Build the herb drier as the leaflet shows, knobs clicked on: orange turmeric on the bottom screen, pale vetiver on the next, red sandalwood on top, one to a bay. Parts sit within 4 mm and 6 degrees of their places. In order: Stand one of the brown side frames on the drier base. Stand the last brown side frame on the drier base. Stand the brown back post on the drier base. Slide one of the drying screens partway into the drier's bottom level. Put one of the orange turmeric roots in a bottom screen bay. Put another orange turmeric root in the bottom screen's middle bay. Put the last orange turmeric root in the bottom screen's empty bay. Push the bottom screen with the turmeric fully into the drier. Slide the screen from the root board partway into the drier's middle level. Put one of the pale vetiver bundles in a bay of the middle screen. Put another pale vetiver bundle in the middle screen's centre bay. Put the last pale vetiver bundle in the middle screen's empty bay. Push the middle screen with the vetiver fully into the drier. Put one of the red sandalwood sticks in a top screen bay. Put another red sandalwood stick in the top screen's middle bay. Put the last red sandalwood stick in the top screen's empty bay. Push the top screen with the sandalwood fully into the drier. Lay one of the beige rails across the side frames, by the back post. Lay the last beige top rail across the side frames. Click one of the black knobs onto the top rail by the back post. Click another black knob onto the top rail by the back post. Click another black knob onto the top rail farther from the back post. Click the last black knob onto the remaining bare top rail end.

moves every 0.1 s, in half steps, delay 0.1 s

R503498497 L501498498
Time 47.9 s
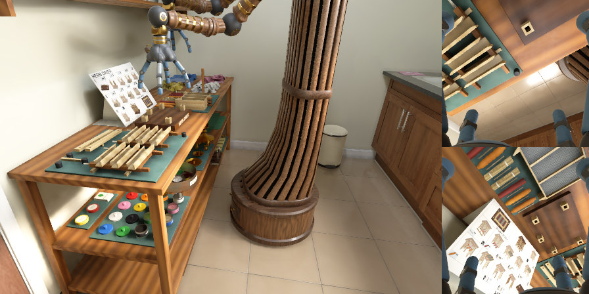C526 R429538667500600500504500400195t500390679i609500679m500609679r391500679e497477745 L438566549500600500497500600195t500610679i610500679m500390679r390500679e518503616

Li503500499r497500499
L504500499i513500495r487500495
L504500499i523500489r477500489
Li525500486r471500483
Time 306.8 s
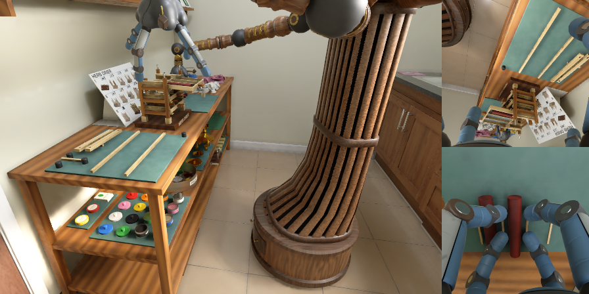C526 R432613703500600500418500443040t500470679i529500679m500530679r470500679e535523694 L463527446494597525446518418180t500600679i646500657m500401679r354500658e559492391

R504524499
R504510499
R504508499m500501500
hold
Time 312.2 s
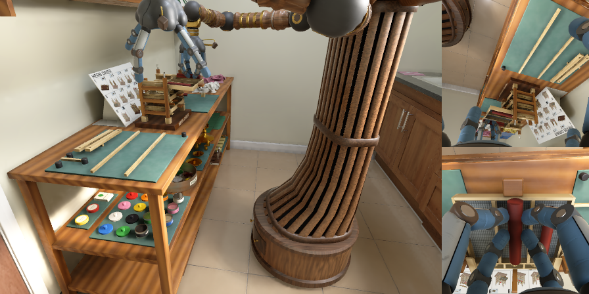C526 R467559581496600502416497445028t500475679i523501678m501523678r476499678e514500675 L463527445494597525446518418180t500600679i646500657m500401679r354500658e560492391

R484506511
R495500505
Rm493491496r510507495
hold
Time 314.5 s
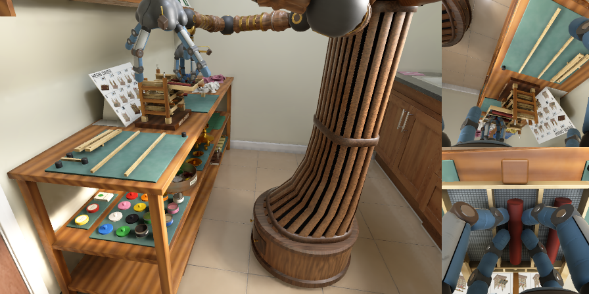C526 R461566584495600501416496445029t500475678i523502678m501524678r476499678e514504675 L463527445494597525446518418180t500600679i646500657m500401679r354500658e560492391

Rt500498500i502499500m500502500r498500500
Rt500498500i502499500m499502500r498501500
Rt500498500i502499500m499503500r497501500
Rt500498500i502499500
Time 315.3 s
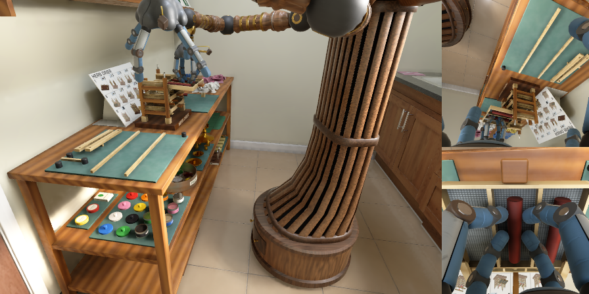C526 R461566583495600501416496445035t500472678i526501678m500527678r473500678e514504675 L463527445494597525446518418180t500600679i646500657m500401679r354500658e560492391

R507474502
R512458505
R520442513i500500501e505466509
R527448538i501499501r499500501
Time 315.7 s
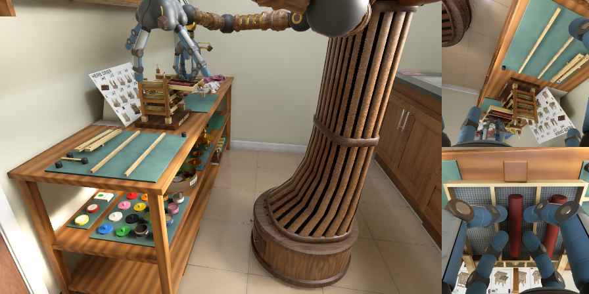C526 R462561584495600501416496445038t500471678i528501678m500528678r472500678e514502675 L463527445494597525446518418180t500600679i646500657m500401679r354500658e560492391

R529472573m500501501
R527494598
R525500605e563504570
R521506604501500498500e561504562
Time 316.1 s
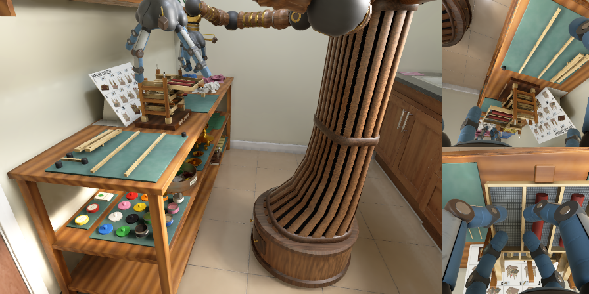C526 R468553597494600501416496445039t500471678i529500679m500529679r471500679e523499687 L463527445494597525446518418180t500600679i646500657m500401679r354500658e560491391

R514510602e561510556
R503514601e559514548
R492524600e552512539
R481532597e541518528
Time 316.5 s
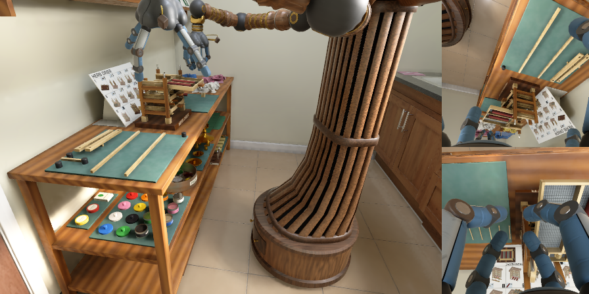C526 R471556620495600501417497445039t500471678i529500679m500529679r471500679e538500701 L463527446494597525446518418180t500600679i646500657m500401679r354500658e560491391

R474536592499500498500e533520520
R469538590e525518514
R464540589502498499500e522518513
R466540586e514518506
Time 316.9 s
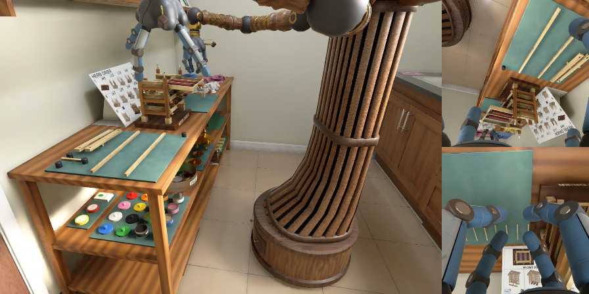C526 R465564641497600500416498445039t500471678i529500679m500529679r471500679e548504707 L463527446494597525446518418180t500600679i646500657m500401679r354500658e559492391

R466540586e509514504
R464540587500500500500e507514502
R466540586
R466538586
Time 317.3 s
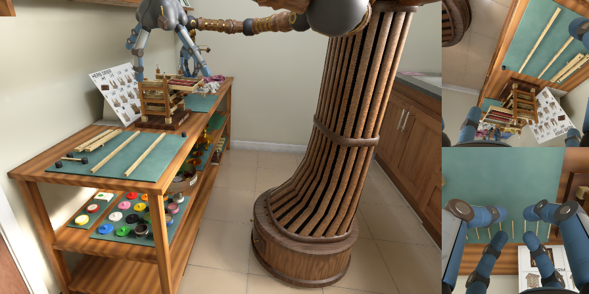C526 R457573660498600500417498444039t500471678i529500679m500529679r471500679e551508708 L463527446494597525446518418180t500600679i646500657m500401679r354500658e560492391

R464540587502500501500
R464540587e485510490
R466538586502498499500e480506487
R464538587e477508484
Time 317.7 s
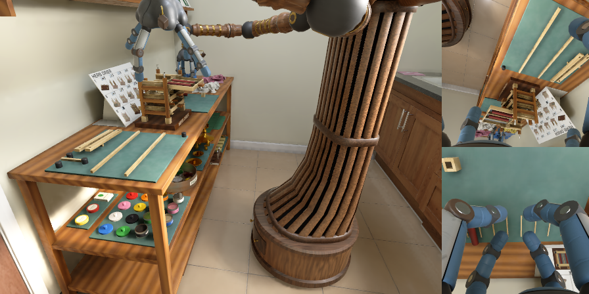C526 R449583680499600500417499444039t500471678i529500679m500529679r471500679e551512707 L463527446494597525446518418180t500600679i646500657m500401679r354500658e560492391

R463540585e471516479
R465540584e466516476
R465540582502500501500e458510470
R468544577502500501500
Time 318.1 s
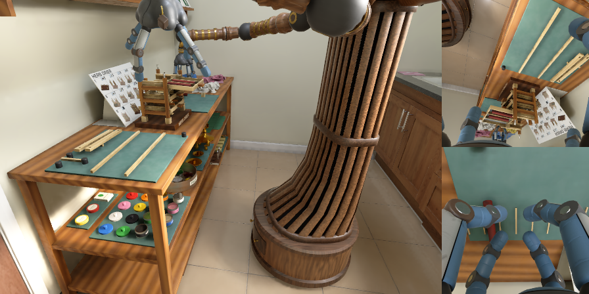C526 R441592699500600500418500443039t500471678i529500679m500529679r471500679e546514704 L463527446494597525446518418180t500600679i646500657m500401679r354500658e560492391

R471550562
R482548540502500501500
R491540519
R497524505
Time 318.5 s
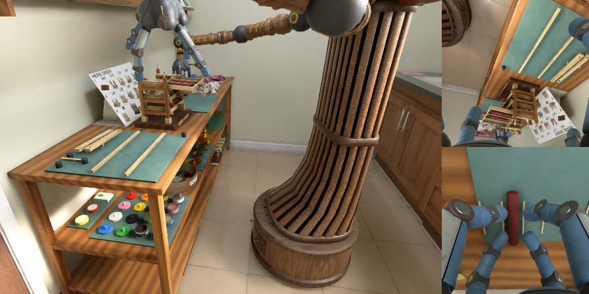C526 R435603713501600499418500443039t500471678i529500679m500529679r471500679e537518697 L463527446494597525446518418180t500600679i646500657m500401679r354500658e560492391

R499508498
hold
hold
hold
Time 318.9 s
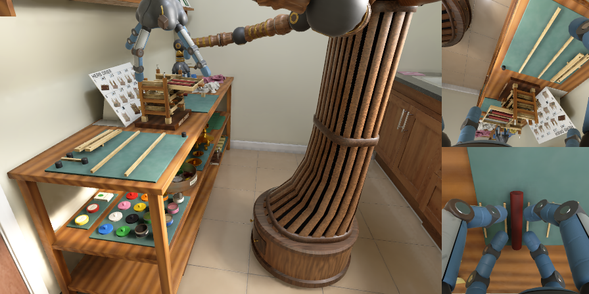C526 R434606714500600500418500443039t500471678i529500679m500529679r471500679e536520696 L463527446494597525446518418180t500600679i646500657m500401679r354500658e560492391

hold
hold
R503496495
R502496493
hold
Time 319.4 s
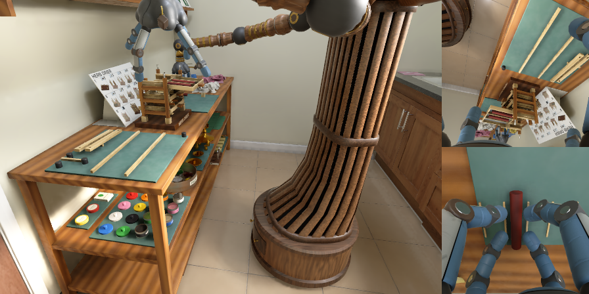C526 R434606714500600500418500443039t500471678i529500679m500529679r471500679e537520696 L463527446494597525446518418180t500600679i646500657m500401679r354500658e560492391

hold
hold
R502510499t500499501i501500501m500501500r499500500
R502524499
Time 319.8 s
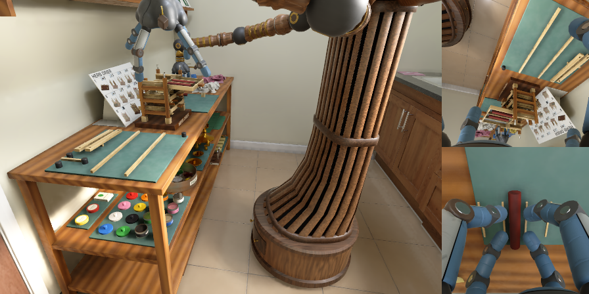C526 R434606714500600500418500443039t500471678i529500679m500529679r471500679e537520696 L463527446494597525446518418180t500600679i646500657m500401679r354500658e560492391

R504538499t500499500i501500500
R504542501e484518481
R504538501500500500500e486514481
R502524499
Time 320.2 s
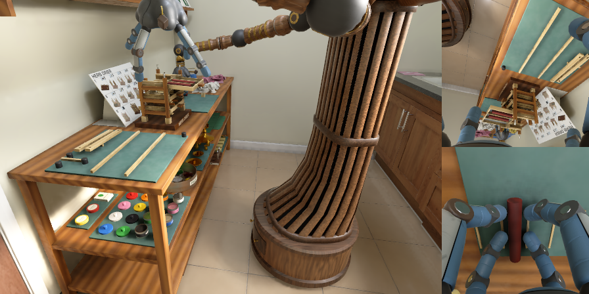C526 R434615714500600500418500443041t500470679i530500679m500530679r470500679e535523694 L463527446494597525446518418180t500600679i646500657m500401679r354500658e560492391

R501510498
Rr499501500
R504508499
Rm499501501r499502501
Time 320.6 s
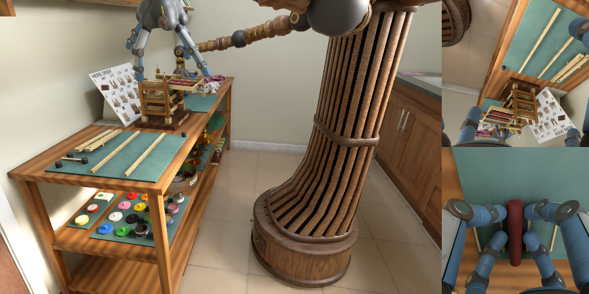C526 R434616714500600500418500443040t500470679i530500679m501529678r471499678e535524693 L463527446494597525446518418180t500600679i646500657m500401679r354500658e560492391

Rt500502500i497500500m499499501r501502501
Rt500504500i495500500m499497501r503502501
Rt500504500i498500500m499496501r504501501
Rt500505500i500500499m499496500r505501500
Rt500499500m500495500r505501500
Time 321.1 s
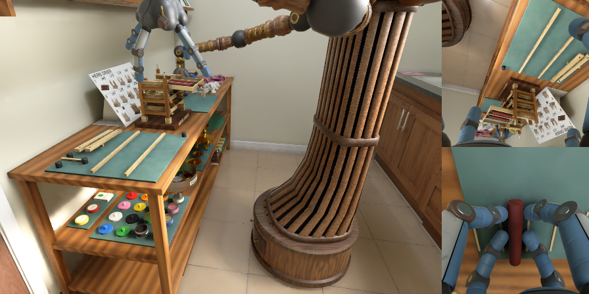C526 R434616714499600500418500443035t500472679i529500680m500527679r473499679e535524693 L463527445494597525446518418180t500600679i646500657m500401679r354500658e559492391

Rt500499500m500499500r502501500
Rt500504498i493500498m499496498r504501498
Rt500508497i489500496m499492496r508501496
Rt500510496i485500494m499488494r512501494
hold
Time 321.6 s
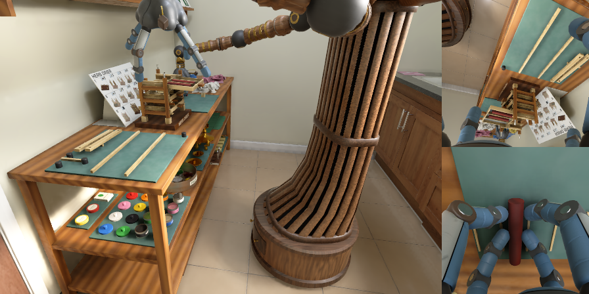C526 R434616714500600500418500443032t500473679i529500679m501524678r476499678e535524693 L463527446494597525446518418180t500600679i646500657m500401679r354500658e559492391

Rr509504496
Rt500506497m496492497
Rm496493497r507506496
Ri487498494
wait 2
